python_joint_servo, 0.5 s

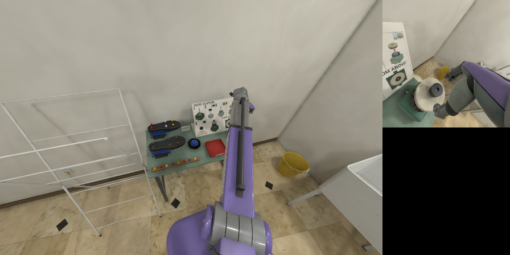R joints 34 99 163 -29 -75 53, 606 -461 293, 0 0 -100, 9 -100 0, 68, tips 15 6 122, 23 89 123, 6 89 123, -8 32 78, -18 32 71. Torso joints 697. Base. Camera 33 143 881, 67 -23 -70, -33 -95 0
arm.servo_j([0.586, 1.721, 0.163, -0.505, -1.315, 0.925])
arm.gripper.move(0.068)
arm.move_thumb(0.015, 0.006, 0.122)
arm.move_index(0.023, 0.089, 0.123)
arm.move_middle(0.006, 0.089, 0.123)
arm.move_ring(-0.008, 0.032, 0.078)
arm.move_little(-0.018, 0.032, 0.071)
torso.move(0.697)
base.move(0.000, 0.000, 0.000)

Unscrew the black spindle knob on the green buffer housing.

arm.servo_j([0.564, 1.715, 0.185, -0.558, -1.380, 1.051])
arm.move_ring(-0.008, 0.031, 0.077)
arm.move_little(-0.018, 0.033, 0.071)
